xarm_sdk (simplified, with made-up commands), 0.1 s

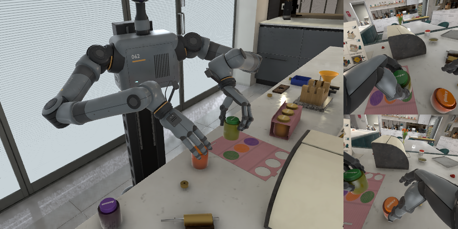R 569 -19 114, -4 49 -87, 100 8 0, 90, tips 17 -7 124, 28 100 125, 6 100 125, -17 100 121. L 551 132 127, 24 -40 -88, -86 -51 0, 50, tips 17 -13 124, 26 -78 124, 6 -80 125, -15 -73 121. Base. Camera 1218 -372 587, -82 34 -45, 41 91 -5
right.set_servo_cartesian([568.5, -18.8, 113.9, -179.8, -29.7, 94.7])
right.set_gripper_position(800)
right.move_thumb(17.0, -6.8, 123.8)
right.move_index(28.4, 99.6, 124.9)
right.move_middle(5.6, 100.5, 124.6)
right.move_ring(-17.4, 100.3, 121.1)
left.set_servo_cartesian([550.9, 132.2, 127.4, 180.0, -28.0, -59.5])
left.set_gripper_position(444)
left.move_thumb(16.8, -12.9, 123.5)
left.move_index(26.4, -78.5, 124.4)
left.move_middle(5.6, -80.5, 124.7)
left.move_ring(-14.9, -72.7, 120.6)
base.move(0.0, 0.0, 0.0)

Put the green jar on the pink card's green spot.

right.set_servo_cartesian([567.3, -18.2, 114.7, -179.8, -29.8, 94.8])
right.set_gripper_position(799)
right.move_thumb(17.0, -6.8, 123.9)
right.move_index(28.9, 99.6, 124.9)
right.move_middle(5.6, 100.3, 124.6)
right.move_ring(-17.9, 100.6, 121.2)
left.set_servo_cartesian([553.6, 129.4, 95.2, 180.3, -28.4, -59.3])
left.set_gripper_position(316)
left.move_thumb(19.6, -32.9, 120.5)
left.move_index(25.5, -65.9, 122.5)
left.move_middle(5.6, -73.0, 123.2)
left.move_ring(-15.1, -72.5, 120.5)
